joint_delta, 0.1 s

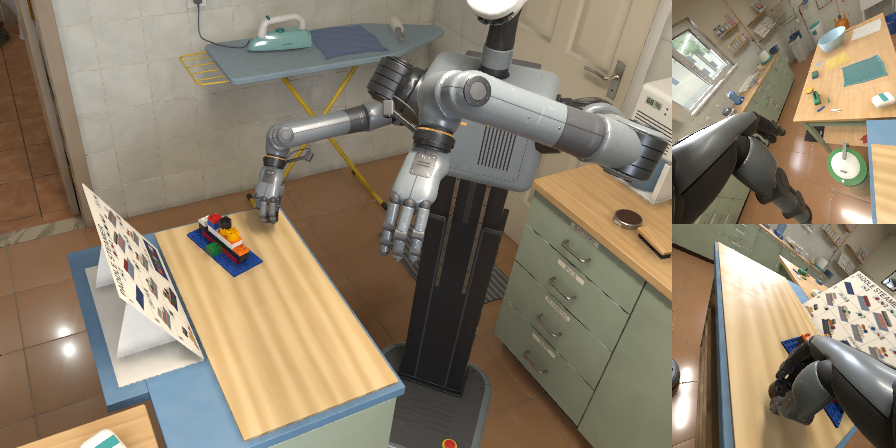R joints -57 6 45 120 78 -65 -63, 86 -514 63, 1 1 -100, 100 6 1, 24, tips 16 24 123, 25 64 125, 6 64 124, -13 42 57. L joints 104 40 -62 75 -107 91 -124, 592 -44 538, 0 0 -100, -100 0 0, 96, tips 17 13 122, 29 -106 123, 6 -107 125, -18 -107 121. Torso joints 830. Camera 1415 115 1191, -75 -25 -62, -35 93 5

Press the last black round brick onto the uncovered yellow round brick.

R509508508558449507638485t503524493i499487496m500490496r500499500 L500499500499500500500500
